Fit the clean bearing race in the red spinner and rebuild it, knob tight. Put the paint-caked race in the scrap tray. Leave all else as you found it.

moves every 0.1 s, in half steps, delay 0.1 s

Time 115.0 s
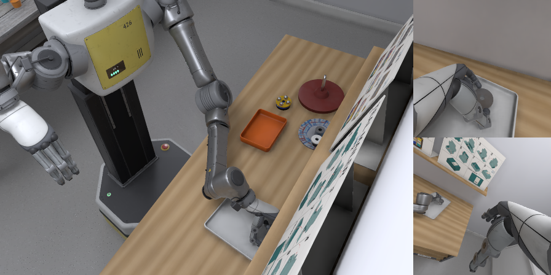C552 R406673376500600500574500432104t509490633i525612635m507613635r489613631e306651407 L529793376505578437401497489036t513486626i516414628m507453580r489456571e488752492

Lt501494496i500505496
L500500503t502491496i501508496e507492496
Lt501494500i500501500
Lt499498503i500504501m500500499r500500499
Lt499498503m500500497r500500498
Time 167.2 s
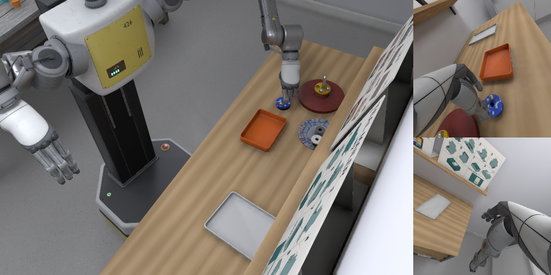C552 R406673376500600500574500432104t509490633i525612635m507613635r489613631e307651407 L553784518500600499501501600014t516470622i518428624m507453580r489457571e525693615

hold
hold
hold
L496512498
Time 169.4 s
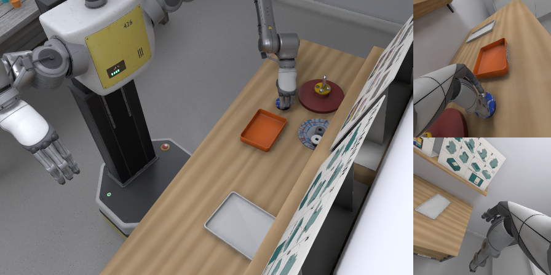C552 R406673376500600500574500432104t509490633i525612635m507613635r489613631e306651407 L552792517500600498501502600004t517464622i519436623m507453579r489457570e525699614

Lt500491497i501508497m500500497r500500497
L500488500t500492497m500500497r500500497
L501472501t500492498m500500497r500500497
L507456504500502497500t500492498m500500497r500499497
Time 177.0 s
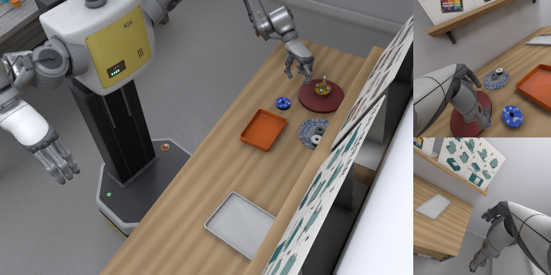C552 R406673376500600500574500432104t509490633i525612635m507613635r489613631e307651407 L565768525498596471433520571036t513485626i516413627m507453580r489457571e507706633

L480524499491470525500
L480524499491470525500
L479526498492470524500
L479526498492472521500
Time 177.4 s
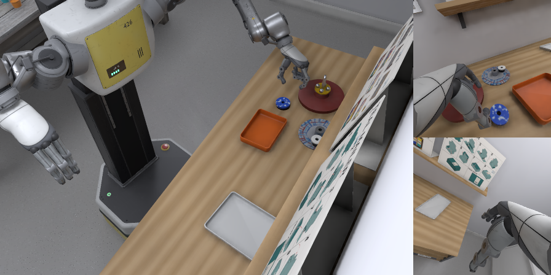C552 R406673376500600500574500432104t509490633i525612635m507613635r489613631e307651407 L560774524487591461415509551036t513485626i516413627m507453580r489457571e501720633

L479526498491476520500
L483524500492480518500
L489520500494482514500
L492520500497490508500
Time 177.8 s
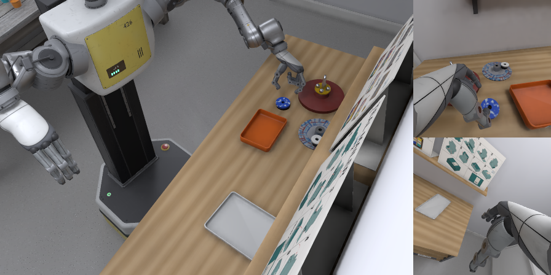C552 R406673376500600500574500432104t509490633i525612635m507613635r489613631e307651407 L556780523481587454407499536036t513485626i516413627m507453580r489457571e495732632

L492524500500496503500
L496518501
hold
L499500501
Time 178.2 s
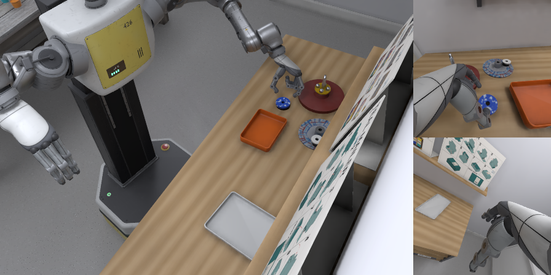C552 R406673376500600500574500432104t509490633i525612635m507613635r489613631e307651407 L555784523481586452405497532036t513485626i516413627m507453580r489457571e493737630

hold
L499500501
L496510496
L492522486
L491528484
L490530487500502500500
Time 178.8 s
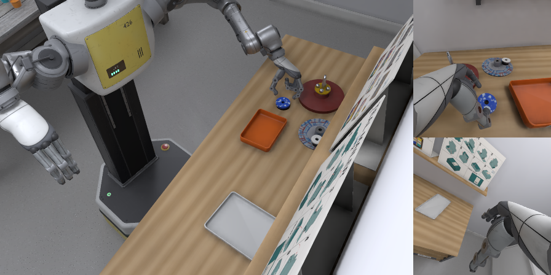C552 R406673376500600500574500432104t509490633i525612635m507613635r489613631e307651407 L555786522481586452405497532036t513485626i516413627m507453580r489457571e492739629

L495526491
L497520497
L499510501
hold
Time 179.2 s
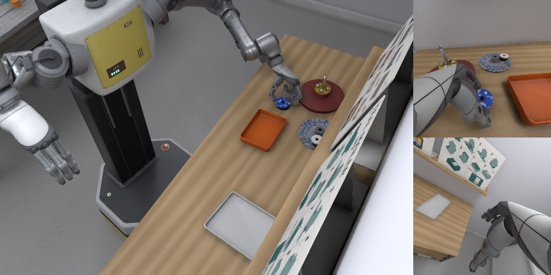C552 R406673376500600500574500432104t509490633i525612635m507613635r489613631e307651407 L554792519480586453406497533036t513485626i516413627m507453580r489457571e491744627

hold
Lt500499499i500501499
Lt501495496i500505496
Lt502492496i501508496
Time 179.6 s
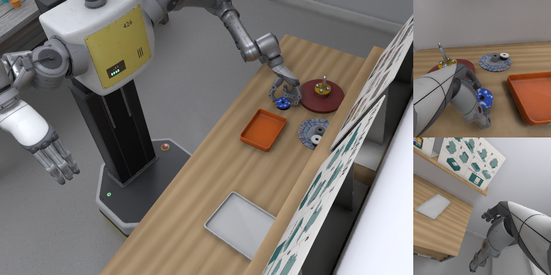C552 R406673376500600500574500432104t509490633i525612635m507613635r489613631e307651407 L554792520480586453406497533036t513485626i516413627m507453580r489457571e491744627

Lt502490497i501510497
Lt499499503i500502501
L499500501t499499503i500502501m500500498r500500498
Lt500497501i501505498m500500497r500500497
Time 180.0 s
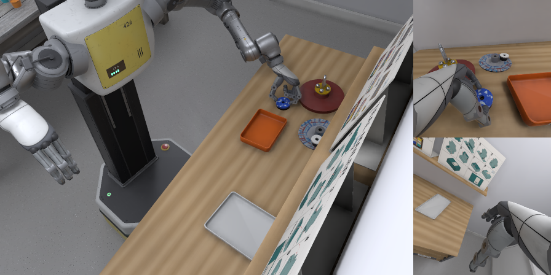C552 R406673376500600500574500432104t509490633i525612635m507613635r489613631e307651407 L554792520481586453406497533028t514480624i517420624m507453580r489457571e491744627

Lt501495497m500500496r500500497
Lt500495497m500500497r500499497
Li500504499m500500498
Li500505499m500500498
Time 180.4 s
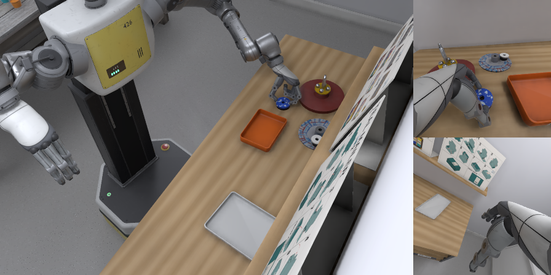C552 R406673376500600500574500432104t509490633i525612635m507613635r489613631e307651407 L554792519480586453406497533028t514481623i517420623m507453576r489456567e491744627

Lt500493498r500500499
Lt501493498i501506498m500500498r500500498
Lt501492498i501507498m500500498r500499498
Lt501490498i501509498m500499498r500499498
hold
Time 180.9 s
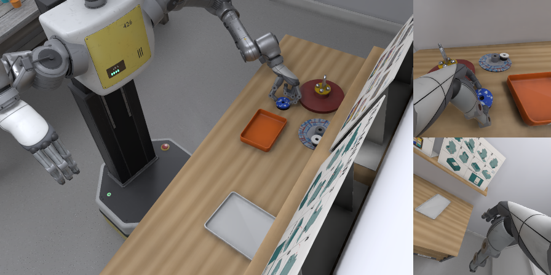C552 R406673376500600500574500432104t509490633i525612635m507613635r489613631e307651407 L554792520481586453406497533028t515481622i517420623m507453574r489456565e491744627

Lt501489498i501510498m500499498r500500498
Lt501488498i501511497m500500498r500499498
Lt501487498i501512497m500500497r500499498
Lt501486497i501513496r500499498
L499500501t501486497
L499498501t501486497m500499499
L499496501t501486497
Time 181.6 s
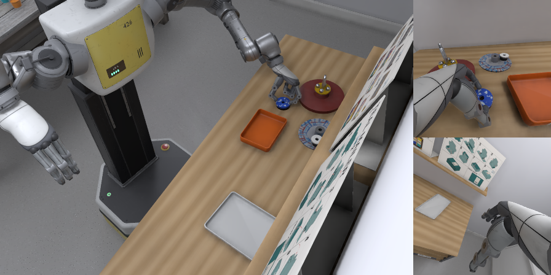C552 R406673376500600500574500432104t509490633i525612635m507613635r489613631e307651407 L554792520481586453406497533028t515481623i517420623m507452569r489454561e491744627

L499486501t501486497r500500499
L500472500t501486497m500500499
L495456494t501486497i502513496
L488446487500502500500t501486497
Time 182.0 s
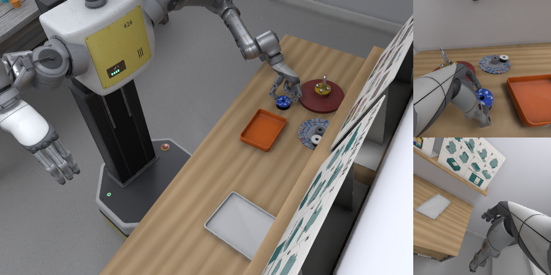C552 R406673376500600500574500432104t509490633i525612635m507613635r489613631e307651407 L554789519481586453406497533028t515480623i517420623m507451568r489454560e492743627

L484454480501514499500t501486497
L482476475501528499500t500491499i501507500
L478492468503536497500t499505502i499493504m500501509r500502508
L482498475503526497500
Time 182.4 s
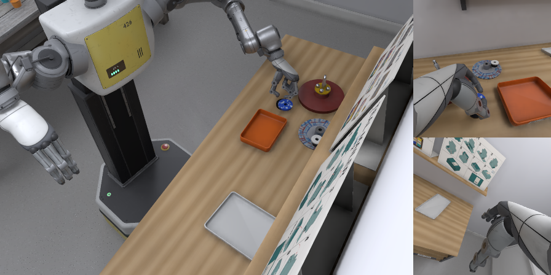C552 R406673376500600500574500432104t509490633i525612635m507613635r489613631e307651407 L550781515475587457411497545006t517465620i519435620m507451568r489454560e497736628

hold
Li499497501m500500506r500501505
L499498501
Lt500501500
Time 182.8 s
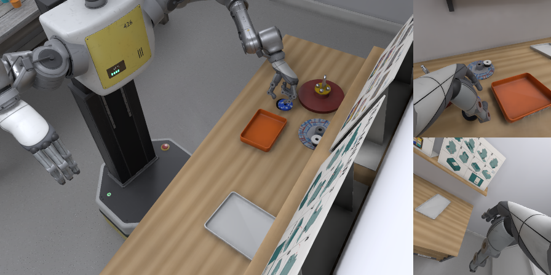C552 R406673376500600500574500432104t509490633i525612635m507613635r489613631e307651407 L548781512473587460415498552017t516473622i517426623m507453578r489456569e502732627

Lr500500501
L500498503t500502500i500498500
L504488507500496500500t499505500i499495500
L512480513499492501500t499508500i499492500
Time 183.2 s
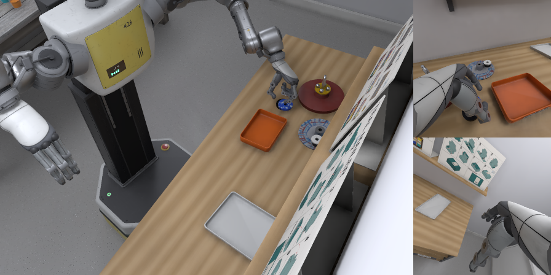C552 R406673376500600500574500432104t509490633i525612635m507613635r489613631e307651407 L549781513473587460415497552019t516474622i517425624m507453580r489457571e502732627

L522490523497484503500t498510504i499490504
L529504531497478503500
L527512529497478503500
L519514520499482501500
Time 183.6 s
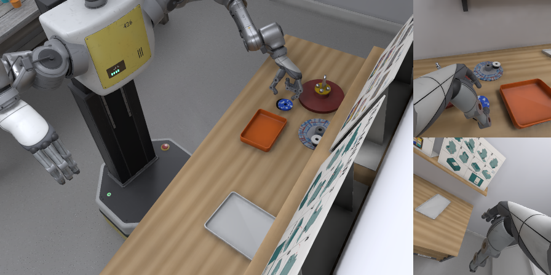C552 R406673376500600500574500432104t509490633i525612635m507613635r489613631e307651407 L554780517477586455409497541035t514484626i516414627m507452580r489457571e499733628

L511518514
L507520510499496499500
L503512506
L500504503
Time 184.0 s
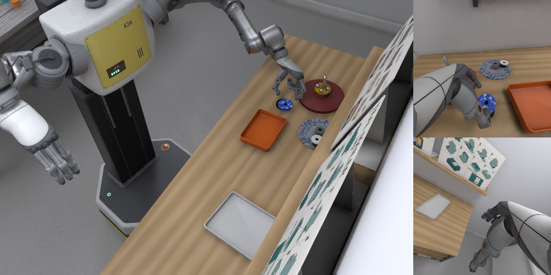C552 R406673376500600500574500432104t509490633i525612635m507613635r489613631e307651407 L557784520479585452406497535036t514485626i516413628m507452580r489457571e496737628

hold
hold
L496510493500496500500
L495524486501492501500
L495530486501492501500
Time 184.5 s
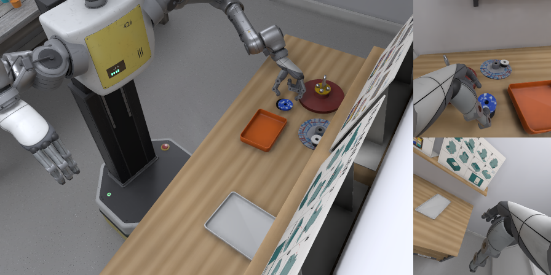C552 R406673376500600500574500432104t509490633i525612635m507613635r489613631e307651407 L557784520480586452406497535036t514485626i516414628m507452580r489457571e495739628

L496528490501494499500
L496524496
L497516500
L499508501
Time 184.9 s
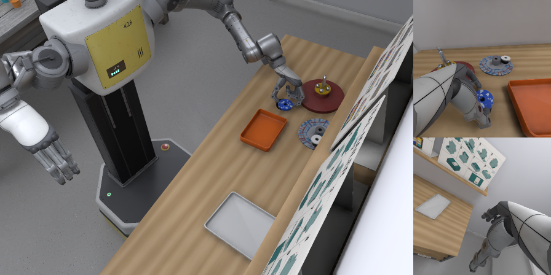C552 R406673376500600500574500432104t509490633i525612635m507613635r489613631e307651407 L556791517482586452405496530036t514485626i516414628m507452580r489457571e492746624

hold
hold
Lt500498498i500501498
Lt501495496i500505496
Lt502491496i501508496
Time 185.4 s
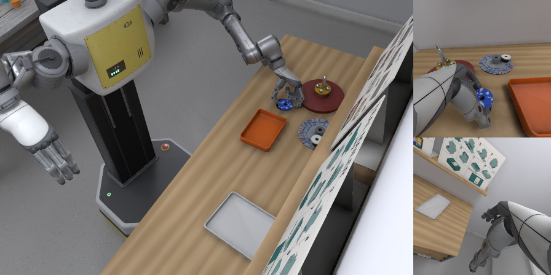C552 R406673376500600500574500432104t509490633i525612635m507613635r489613631e307651407 L556792517482586452405496530034t514484625i516414627m507452580r489457571e492747623

Lt500502501i501510498
Lt499500503i500501501
Lt499499502i500501501m500500498r500500498
Lt500493499i500502498m500500496r500500497
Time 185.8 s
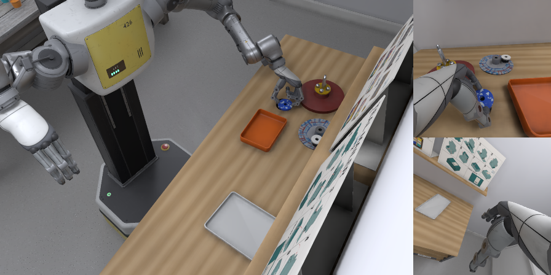C552 R406673376500600500574500432104t509490633i525612635m507613635r489613631e307651407 L556792517482586452405497530030t514483625i517421624m507452580r489457571e492747623

Lt501492496r500500497
Lm500500497r500499497
Li501504499
Li501506499m500500498r500499498
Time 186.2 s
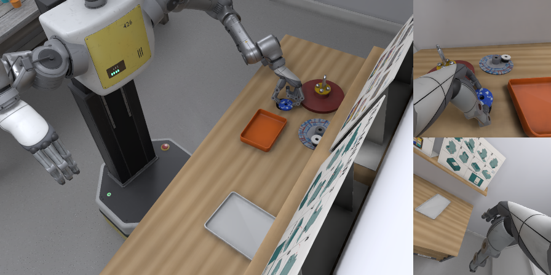C552 R406673376500600500574500432104t509490633i525612635m507613635r489613631e307651407 L556792517482586452405497530027t515479623i517420623m507452576r489456567e492747623

Lt501494498m500500498r500500498
Lt501492499i501508499m500500498r500500498
hold
Lt501490498i501509498m500500498r500499498
Lt501489498i501510498m500500497
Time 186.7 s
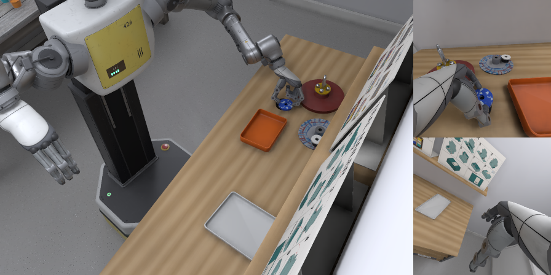C552 R406673376500600500574500432104t509490633i525612635m507613635r489613631e307651407 L556792517482586452405497530027t515480622i517420624m507452573r489456565e492747623

Lt501488497i501511497r500499498
Lt501487497i501512497m500500498
Lt501486497m500499498r500499498
Lt502485497i502513496
hold
